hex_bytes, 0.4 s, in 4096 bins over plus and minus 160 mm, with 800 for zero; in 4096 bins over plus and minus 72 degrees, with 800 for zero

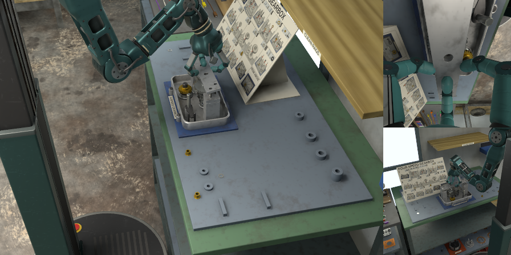R 29 940 1330, -5 99 14, -95 -10 30, 27, tips 0 -29 135, 28 16 139, -4 2 126. Base. Camera 1941, -1 66 75, 100 1 0

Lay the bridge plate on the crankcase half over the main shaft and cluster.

82A8088C0800800800EB38008017FC800800800800800800800800800
